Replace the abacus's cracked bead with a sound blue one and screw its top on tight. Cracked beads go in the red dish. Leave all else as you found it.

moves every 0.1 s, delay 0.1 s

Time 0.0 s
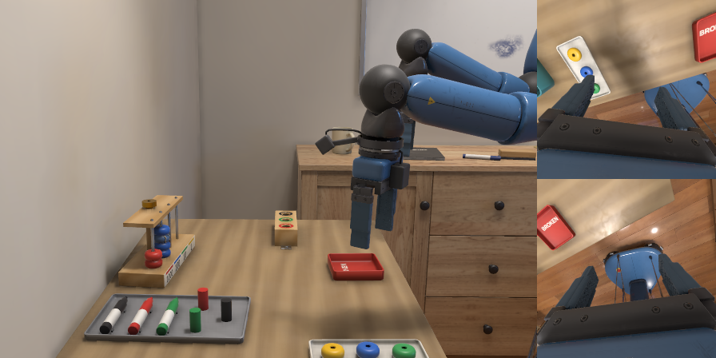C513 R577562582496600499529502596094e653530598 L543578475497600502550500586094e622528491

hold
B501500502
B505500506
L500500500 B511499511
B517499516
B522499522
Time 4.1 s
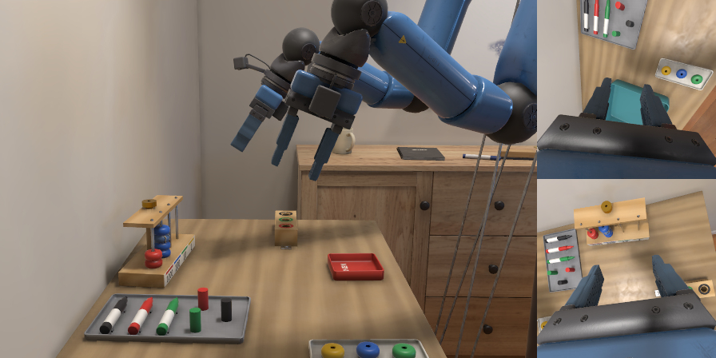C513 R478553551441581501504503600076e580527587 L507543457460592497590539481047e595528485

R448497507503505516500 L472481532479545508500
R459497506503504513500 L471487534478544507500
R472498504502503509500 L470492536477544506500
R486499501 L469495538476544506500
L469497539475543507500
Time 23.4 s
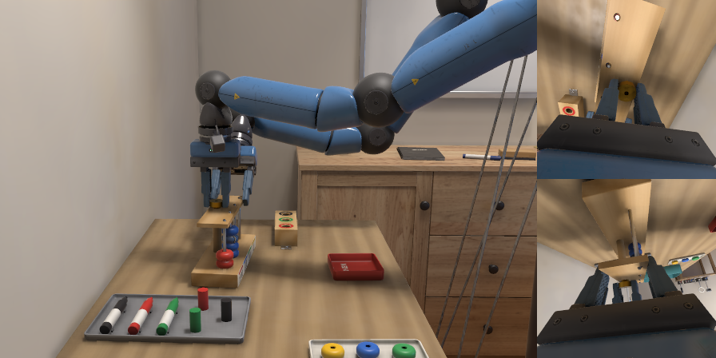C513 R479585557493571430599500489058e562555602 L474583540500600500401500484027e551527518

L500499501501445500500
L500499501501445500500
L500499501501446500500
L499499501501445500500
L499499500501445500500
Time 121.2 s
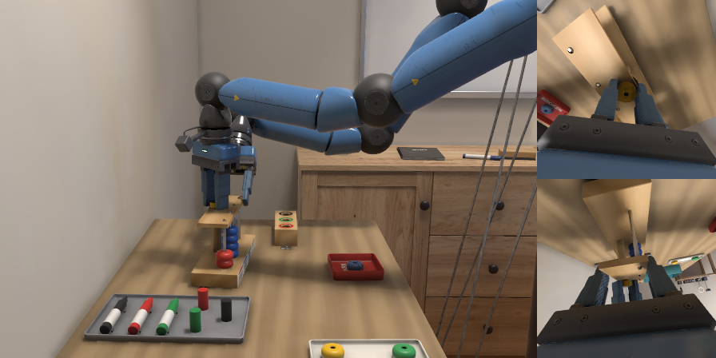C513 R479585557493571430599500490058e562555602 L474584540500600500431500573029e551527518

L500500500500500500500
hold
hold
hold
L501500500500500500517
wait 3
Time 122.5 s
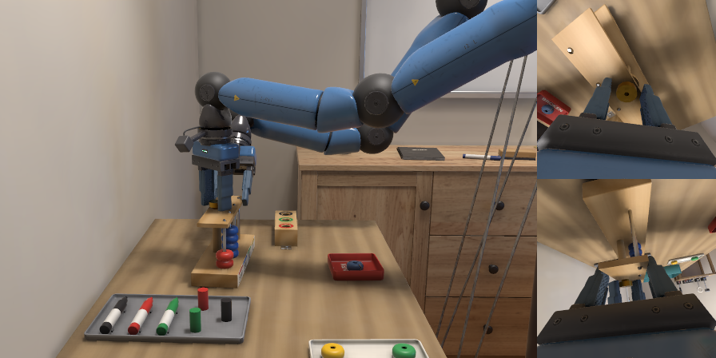C513 R478585557493571430600500490058e562554602 L474583540500600500431500573046e551527518

L502480496501501505500
L505480492502500509500
L507483488504500513500
L508486486505500516500
R494499500 L509488486505500517500
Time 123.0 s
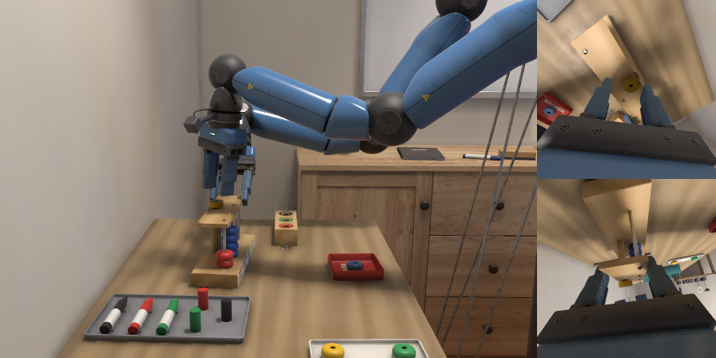C513 R478585557493571430600500490058e562554602 L476573536484599504433486573046e561541513

R486499500 L509488486505500517500
R477500500 L508488486505500517500
R471500500 L507488486505500517500
R469500501 L506489487504500515500
R469500501 L506490489504500512500
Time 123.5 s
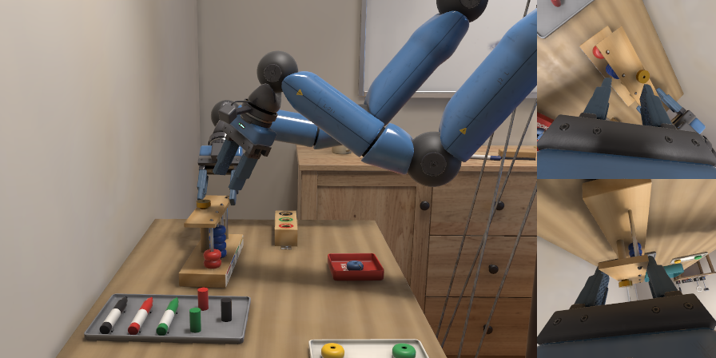C513 R467585557495571430600499492058e550545601 L481566528451586513444457570046e578555506

R469500502 L504494494503500508500
R469500502 L501498498
R472500501
R477500501
R486500500
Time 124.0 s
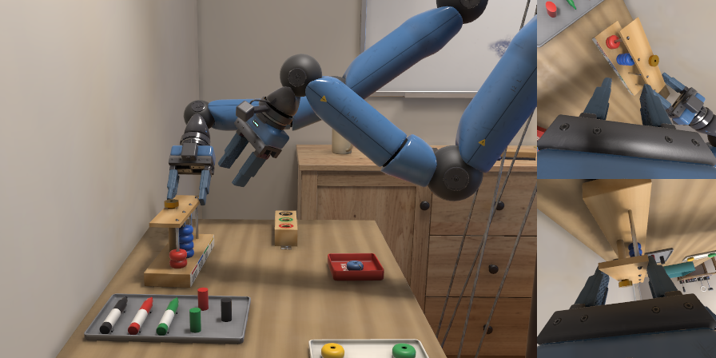C513 R453585557495571430600499491058e533526601 L482564526445582515447451569046e582557505

hold
hold
R499500500500502501522
hold
R499500500500501500500
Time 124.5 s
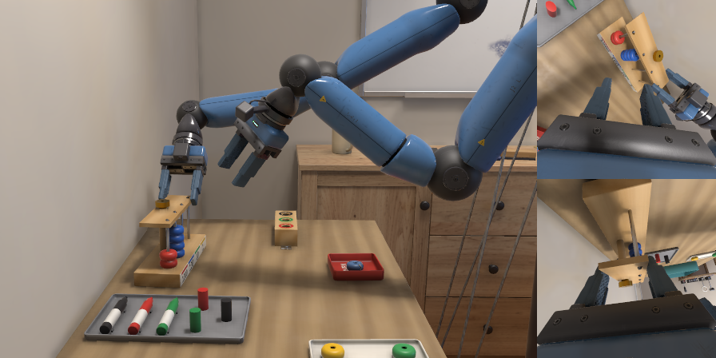C513 R451585557494571430600500491058e532525601 L482564526445582515447451569046e582557505

hold
hold
R501500500
R501499500
R502495505
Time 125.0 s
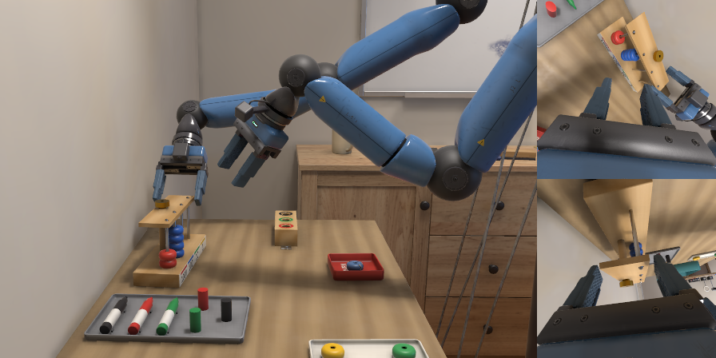C513 R451585557493571430600500490080e533525601 L482564526445582515447451569046e582557505

R503489511
R505483517
R507478521
R514480519
R523485514
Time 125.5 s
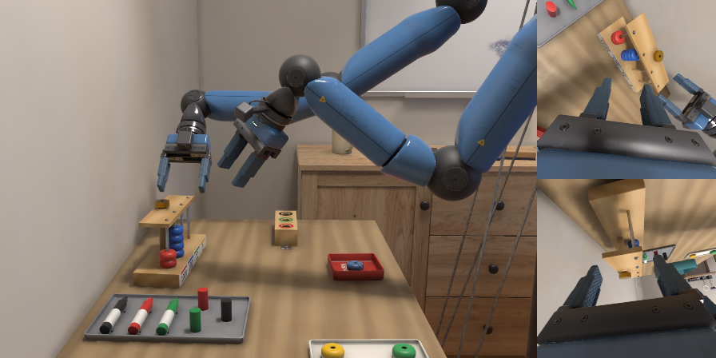C513 R453577565493571430599500490080e539534605 L482564526445582515447451569046e582557505

R532488512
R538487511
R534490509
R525493506
R514496502
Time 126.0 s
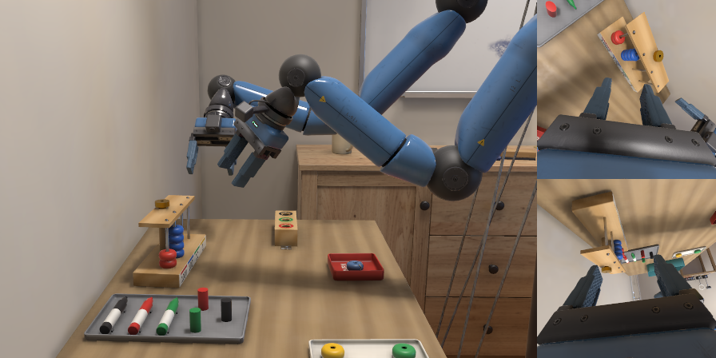C513 R471570572492571430599500490080e553548608 L482564526445582515447451569046e582557505

hold
hold
hold
hold
hold
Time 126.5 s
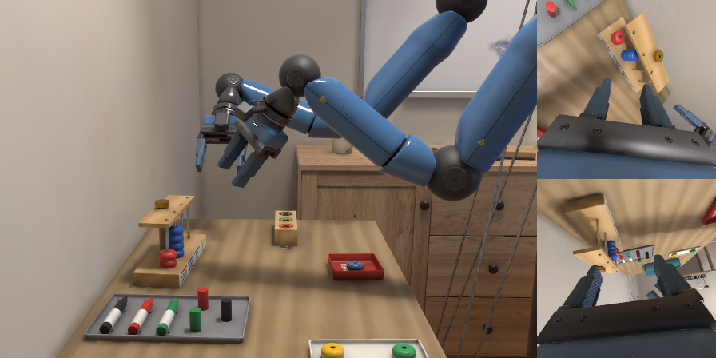C513 R472570572493571430600500490080e554549608 L482564526445582515447451569046e582557505

hold
hold
hold
hold
hold
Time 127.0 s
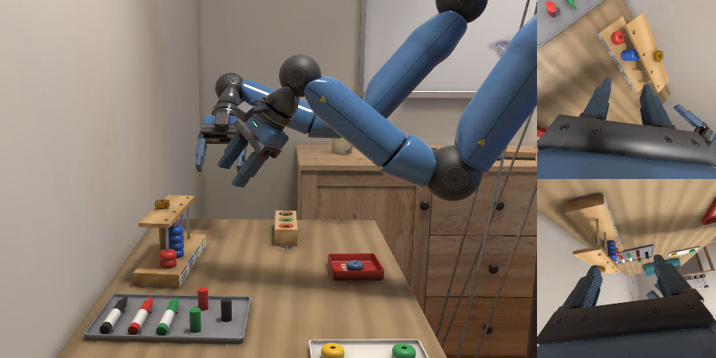C513 R472570572493571430600500490080e553548608 L482564526445582515447451569046e582557505

hold
hold
hold
hold
hold
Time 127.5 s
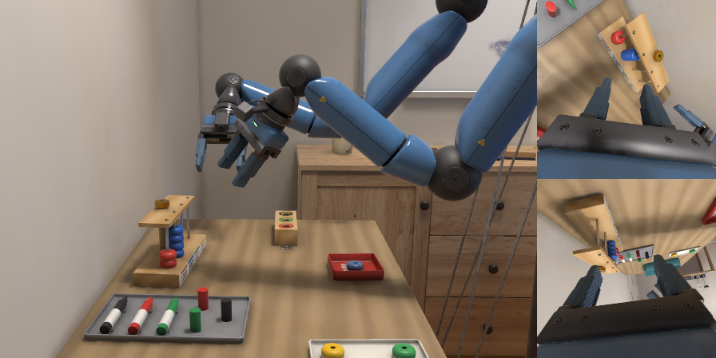C513 R472570572493571430600500490080e553548608 L482564526445582515447451569046e582557505

done
